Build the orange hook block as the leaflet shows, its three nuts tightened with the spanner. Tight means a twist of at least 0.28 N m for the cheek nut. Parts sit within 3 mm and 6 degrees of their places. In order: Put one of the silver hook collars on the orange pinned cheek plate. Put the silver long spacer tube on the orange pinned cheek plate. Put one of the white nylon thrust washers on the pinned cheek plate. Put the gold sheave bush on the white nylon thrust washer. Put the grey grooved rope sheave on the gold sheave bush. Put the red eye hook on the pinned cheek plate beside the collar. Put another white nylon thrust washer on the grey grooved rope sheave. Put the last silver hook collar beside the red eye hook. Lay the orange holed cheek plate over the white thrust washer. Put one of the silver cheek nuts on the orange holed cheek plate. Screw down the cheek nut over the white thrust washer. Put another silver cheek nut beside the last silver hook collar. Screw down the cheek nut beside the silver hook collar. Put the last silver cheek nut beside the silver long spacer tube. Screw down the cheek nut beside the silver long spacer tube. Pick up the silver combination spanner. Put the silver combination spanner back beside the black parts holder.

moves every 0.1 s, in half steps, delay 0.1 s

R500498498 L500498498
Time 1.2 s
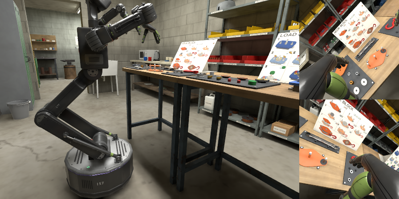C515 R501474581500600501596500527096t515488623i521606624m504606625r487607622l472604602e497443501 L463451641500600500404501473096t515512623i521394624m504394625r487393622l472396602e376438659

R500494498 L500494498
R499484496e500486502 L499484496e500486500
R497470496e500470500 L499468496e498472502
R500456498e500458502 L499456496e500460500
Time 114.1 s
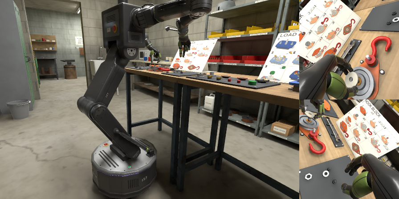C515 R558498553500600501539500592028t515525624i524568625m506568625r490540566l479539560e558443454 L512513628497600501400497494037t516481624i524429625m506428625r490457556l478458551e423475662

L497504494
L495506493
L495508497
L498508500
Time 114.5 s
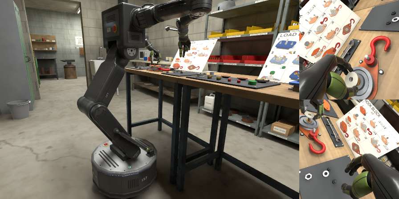C515 R558498553500600501539500592028t515525624i524568625m506568625r490540566l479539560e558443454 L511514627497600501400497494037t516481624i524429625m506428625r490457556l478458551e423476662

L501508504
L500508502
L500510500t500488498m500505499
L498510500
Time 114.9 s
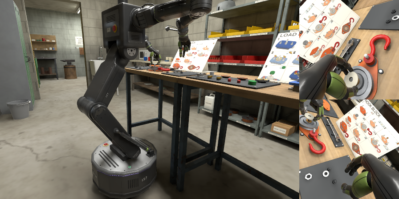C515 R558498553500600501539500592028t515525624i524568625m506568625r490540566l479539560e558443454 L512516627497600501400497494037t516481624i524429625m506428625r490457556l478458551e423477661

L498510498
L498510498
L498510500
L498510500
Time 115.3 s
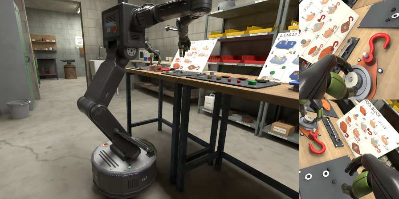C515 R558498553500600501539500592028t515525624i524568625m506568625r490540566l479539560e558443454 L512519627497600502400497494037t515480624i524429625m506428625r490457556l478458551e422478661

L498510500
L498506498
hold
hold
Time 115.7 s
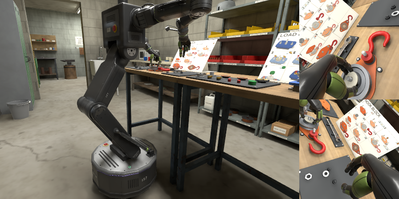C515 R558498553500600501539500592028t515525624i524568625m506568625r490540566l479539560e558443454 L512521627496600502400497494037t515480624i524429625m506428625r490457556l478458551e422479660

Lt501491499i499504499m500505499
Lt500497500i500501500m500502500
Lt500501500i500499500m500499500
Lt500503500i500497500m500497500
Lt500505500i500495500m500495500
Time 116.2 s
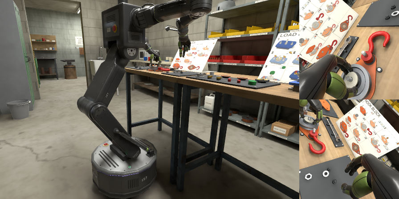C515 R558498553500600501539500592028t515525624i524568625m506568625r490540566l479539560e558443454 L512521627497600502400497494040t515482625i524428626m506427626r490457556l478458551e422479660

Lt500506500i500493500m500493500r500502503l500502504
Lt500503500m500495500r500503504l500501503
Lr500502506l501502506
L498494500t500499500l500500504
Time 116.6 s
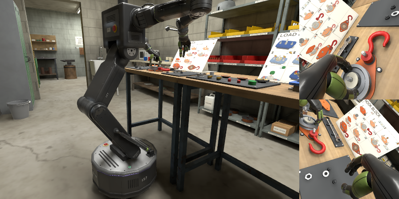C515 R558498553500600501539500592028t515525624i524568625m506568625r490540566l479539560e558443454 L512521627497600502400497494051t515487625i524421625m506420626r490459559l478460554e422479660

L498466500
L498438500r500500502l500500502
L496428501r500500502
L496434501r500500502
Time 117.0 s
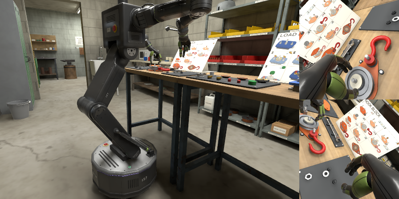C515 R558498553500600501539500592028t515525624i524568625m506568625r490540566l479539560e558443454 L512513627497600501400497494051t515486625i524421625m506420626r490460563l478460558e423476662

L496458501r500500502l501500501
Lr500500502
hold
Ll500501501
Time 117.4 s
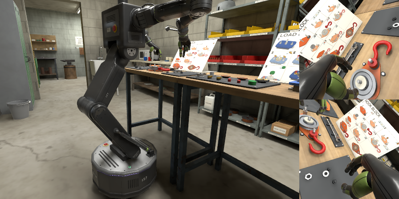C515 R558498553500600501539500592028t515525624i524568625m506568625r490540566l479539560e558443454 L512506627497600501400497494051t515486625i524421625m506420626r490460566l479460559e424473663

hold
B499505497
B497514493
B496525488
B494534484
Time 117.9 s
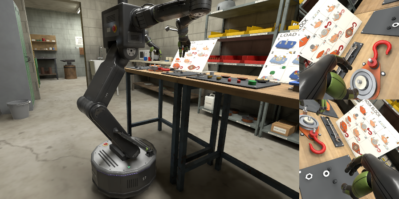C515 R557499553499600501540500591028t515525624i524568625m506568625r490540566l479539560e555443455 L511506628496600502400496495051t515486625i524421625m506420626r490460566l479461560e424473665

B493543479
B491550476
B491556473
B490560471
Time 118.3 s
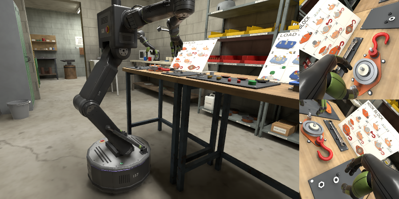C515 R543498559500600501545500589028t515525624i524568625m506568625r490540566l479539560e537442461 L502506637497600502400497500051t515486625i524421625m506420626r490460566l479461560e417473678

B490563469
B490565468
B490564468
B490562470
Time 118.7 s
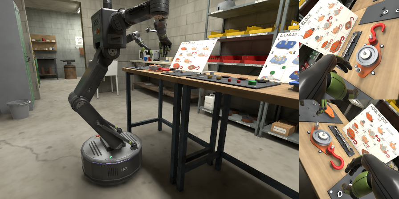C515 R525498569500600501553500585028t515525624i524568625m506568625r490540566l479539560e509443471 L490506649497600502401497509051t515486625i524421625m506420626r490460566l479461560e410473698

B490559472
L500498498 B491553474
B492546477
B494538481
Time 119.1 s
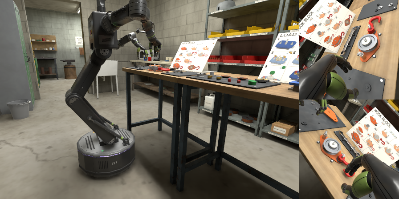C515 R507498580500600500561500580028t515525624i524568625m506568625r490540566l479539560e483443484 L480506663497600502402497518051t515486625i524421625m506420626r490460566l479461560e405473718

B495530486
R503500495500502500500 B496520490
R501500496 B498509495
hold
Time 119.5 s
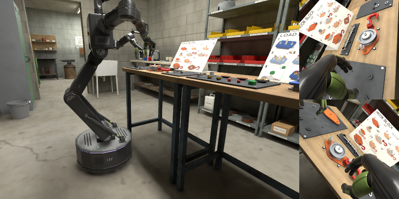C515 R499498586500600500565500576028t515525624i524568625m506568625r490540566l479539560e470443491 L475506671497600502403497522051t515486625i524421625m506420626r490460566l479461560e403473729

hold
hold
hold
hold
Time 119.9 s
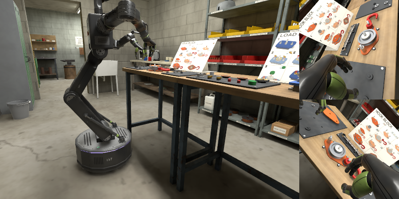C515 R499498585500600501565500576028t515525624i524568625m506568625r490540566l479539560e470442492 L476506670497600502403497523051t515486625i524421625m506420626r490460566l479461560e403473729

Ri500501500
Rt499494502i499508502m499495497
Rt499482502i496521502m499482483
Rt500471501i494530500m499476465
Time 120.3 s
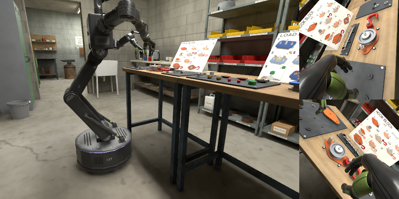C515 R499498586500600500565500576030t515524624i524570626m506567625r490540566l479539560e470443492 L476506670497600502403497523051t515486625i524421625m506420626r490460566l479461560e403473730

Rt501470498i494528497m500482456
Rt501479497i495517496m501495470
Rm501500484
Ri498503499
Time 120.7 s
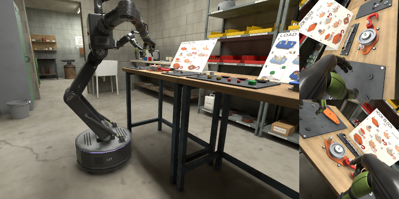C515 R499498586500600500565500576066t515492624i517603625m506543580r490540566l479539560e470443492 L476506670497600502403497523051t515486625i524421625m506420626r490460566l479461560e403473730

Rm500499497
R504500497500502500500t499508501i499491501 L497496505
R523502489500508500500t500515500i500489501 L493490519500498500500
R543504479500514502500t500515498i500486499 L485484539500494498500
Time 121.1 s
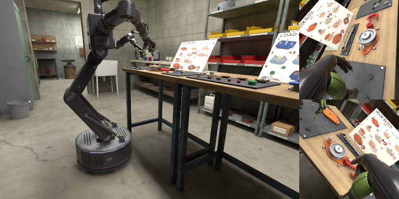C515 R499498585500600500565500576068t515490623i515603625m506544575r490540566l479539560e470443492 L476506671497600502403497523051t515486625i524421625m506420626r490460566l479461560e402473730

R564506470502524502500t500512493i500489491 L480478558498490498500
R574510465504532501500t500512486i500486483 L474474571498488498500
R572510465502536502500t500511485i501489484 L473472577500484498500
R568508468502538502500t501511489i501491491 L473472579500484498500
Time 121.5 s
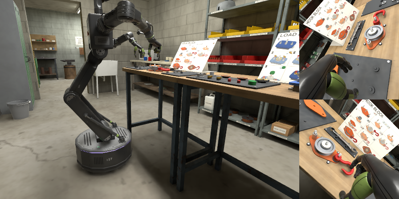C515 R512500580499600502577500564039t515509617i515583617m506543575r490540566l479539560e469444491 L472501682498600501401498517051t515486625i524421625m506420626r490460566l479461560e392468733

R565506472504536501500t500505497i501497499m500500499l500500499 L475474578498486498500
R562508471504536501500t500499499i500499500l500499500 L476482572498488498500
R560508471504536501500t500502499i500497499 L483500549
R562508471504536501500t501511496i502490496m500500498r500500498l500500498 L490510526500496500500
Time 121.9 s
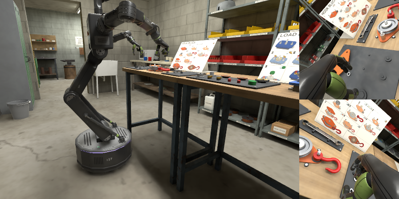C515 R526502573497600506591500541027t516518608i516575608m506543574r490540566l479539559e471443492 L467496698500600500400500506051t515486625i524421625m506420626r490460566l479461560e377461736

R564508470504536499500t500503499i500499500m500500501r500500501l500501500 L497508508
R566514468504536499500m500500501r500500501e521488517
R564532468504536499500t500496501l500500501
R558548471502534500500
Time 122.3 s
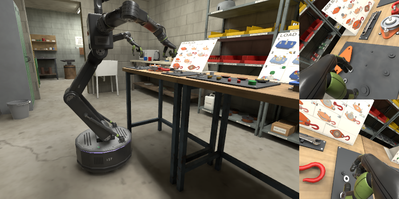C515 R541505567498599510599500515021t516522606i517572607m506543574r490540566l478539559e475442495 L466498702500600500400500504051t515486625i524421625m506420626r490460566l479461560e374460736

R536564481502524500500 L496498499
R517568489502514500500
R503558495e516524514
R498540498
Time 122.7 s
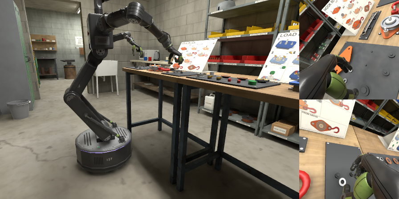C515 R550518563500599512600501496023t517520606i516574608m506543574r490540566l478539559e481443500 L466498702500600500400500504051t515486625i524421625m506420626r490460566l479461560e373460736

R496518499
R498502500
R498498500
hold
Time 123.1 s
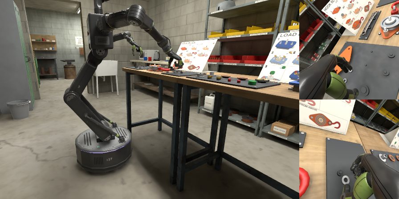C515 R550523563500599512600500496023t517520606i516574608m506543574r490540566l478539559e481446501 L465498702500600500400500504051t515486625i524421625m506420626r490460566l479461560e373460736

hold
hold
R498496500
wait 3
R498508500
R498520500
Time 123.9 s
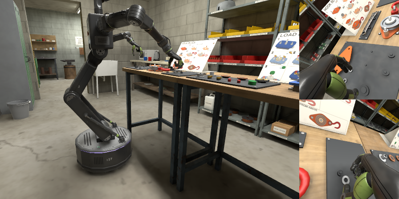C515 R550523563500599512600500496023t517520606i516574608m506543574r490540566l478539559e482446501 L466498702500600500400500504051t515486625i524421625m506420626r490460566l479461560e373460736

R498530498
R498532498
R496524501
R498512500
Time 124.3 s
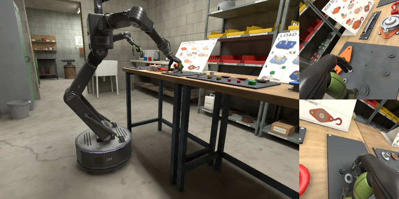C515 R550529563500599512600500496023t517520606i516574608m506543574r490540566l478539559e483448503 L466498702500600500400500504051t515486625i524421625m506420626r490460566l479461560e373460736

hold
R498500498
Rt501505500i501495500
hold
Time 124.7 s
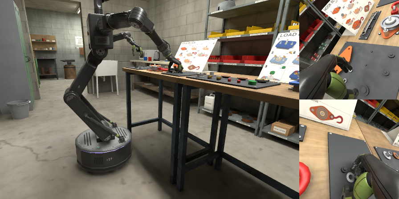C515 R550531563501599512600500496023t517520606i516574608m506543574r490540566l478539559e483448503 L465498702500600500400500504051t515486625i524421625m506420626r490460566l479461560e373460736

hold
Ri500495500
Rt500502500i500495500
hold
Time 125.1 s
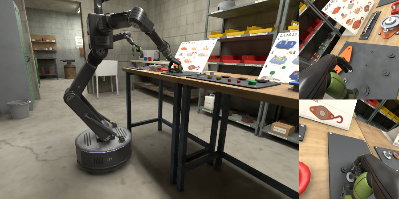C515 R550531563500599512600500496015t518525606i517567607m506543574r490540566l478539559e483448503 L465498702500600500400500504051t515486625i524421625m506420626r490460566l479461560e373460736

Rt500503500i501495500
Rt500503500i501495500
Rt499500500i500499500
Rt500502499i500498499m500500498r500500498l501500499
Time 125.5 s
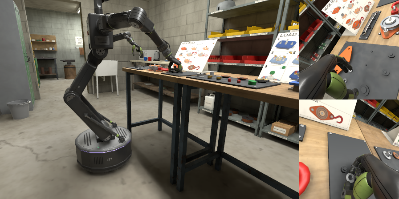C515 R550531563501599512600500496012t517527607i518564608m506543574r490540566l478539559e483448503 L465498702500600500400500504051t515486625i524421625m506420626r490460566l479461560e373460736

Rt500505498i500496498m500500497r500500497l501500497
Ri501495498m500500497
Rt500506498i501493497m500500497r500500497
Rm500500497r500500497l501500498
Rm500500497l501501498
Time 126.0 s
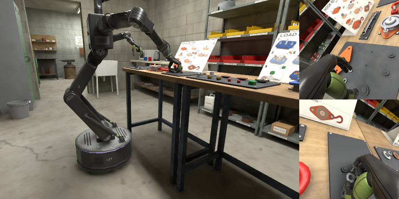C515 R550531563501599512600500496011t518528606i518564608m506543571r490540563l479539557e483448503 L465498702500600500400500504051t515486625i524421625m506420626r490460566l479461560e373460736

Rm500500497r500500497l500501498
Rm500500497r500500497l500500498
R498496500
R498482500m500500497r500501497l500501498
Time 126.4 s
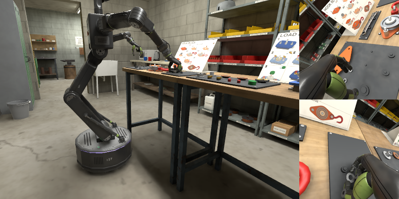C515 R550531563500599512600500496011t518528607i518564608m506544567r490540560l479540554e483448503 L465498702500600500400500504051t515486625i524421625m506420626r490460566l479461560e373460736

R500462500
R500432500500494498500
R496410503500486498500m500501498r500501499l500501499
R490406516500476500500e479472483
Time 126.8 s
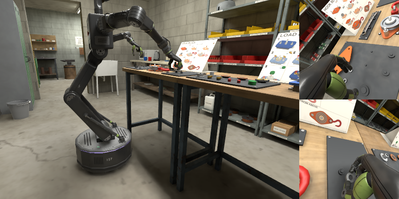C515 R550524563501599512600500498011t518528607i517564608m506544564r490541557l479541552e481447501 L466498702500600500400500504051t515486625i524421625m506420626r490460566l479461560e373460736

R482418531500470500500
R473444548500466500500m500501500r499501499l500500499
R466470560500466500500
R463486566500464500500
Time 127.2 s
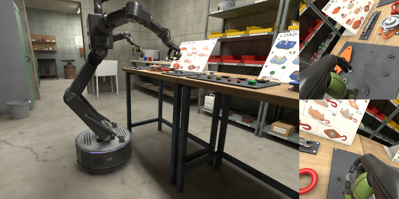C515 R546507569498599512598499518011t518528607i517564608m506545563r490541556l478542551e478442498 L465498701500600500400500504051t515486625i524421625m506420626r490460566l479461560e373460736

R463494566500466500500
R463498564500466500500
R463498562500466500500
R461498564502466500500e524488529
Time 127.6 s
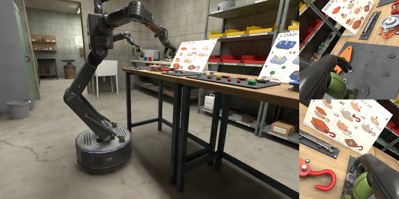C515 R539506583496599510590499543012t518528607i517564608m506545563r490542556l478542551e482441502 L466498702500600500400500504051t515486625i524421625m506420626r490460566l479461560e373460736

R461498566502466500500
R460498573500466498500
R457506575500466500500
R461520566502472500500
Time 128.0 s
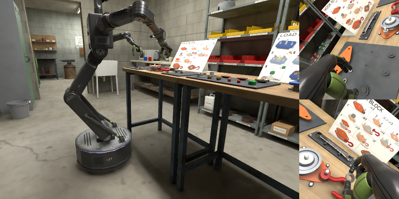C515 R531506597494599509577499564012t518528607i517564608m506545563r490542556l478542551e487439509 L465498702500600500400500504051t515486625i524421625m506420626r490460566l479461560e373460736

R469534549502480500500
R482540527e518510528
R491536509500496500500
R496520499
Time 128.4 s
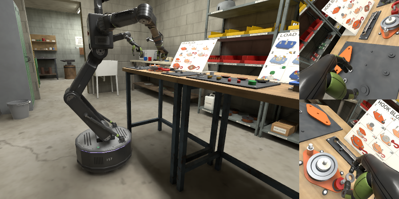C515 R525513609493599508566499575012t518528607i517564608m506545563r490542556l478542551e493441516 L465498702500600500400500504051t515486625i524421625m506420626r490460566l479461560e373460736

R497506496
hold
hold
hold
R496500499
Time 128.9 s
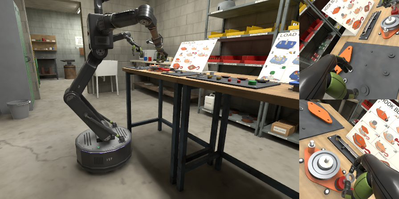C515 R524516609493599508565499576012t518528607i517564608m506545563r490542556l478542551e493442517 L465498702500600500400500504051t515486625i524421625m506420626r490460566l479461560e373460736

R493504495
R493506495
R497508496
R502508500
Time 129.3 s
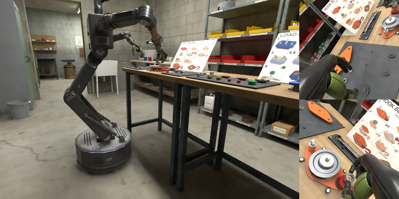C515 R524517608493599508565499576012t518528607i517564608m506545563r490542556l478542551e493442517 L465498702500600500400500504051t515486625i524421625m506420626r490460566l479461560e373460736

R502508500
R500510500
R498510498
R498508498
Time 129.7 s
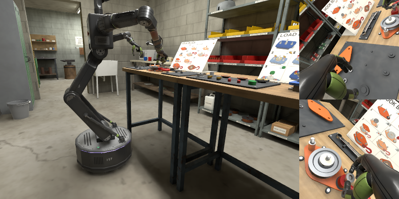C515 R524519608493599507565499576012t518528607i517564608m506545563r490542556l478542551e494443517 L465498702500600500400500504051t515486625i524421625m506420626r490460566l479461560e373460736

R498508498
R498510500
R498510500
R500510498
